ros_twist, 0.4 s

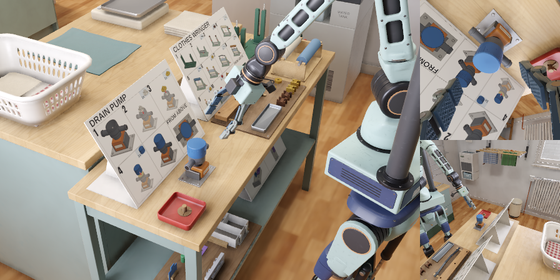R 415 264 216, 40 27 -87, -91 23 -35, 85. Camera -443 1108 1051, 58 -55 -60, -69 -73 0

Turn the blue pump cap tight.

twist: {linear: {x: -0.006, y: -0.004, z: 0.006}, angular: {x: 0.00, y: -0.02, z: 0.04}}
gripper: {position: 0.085}
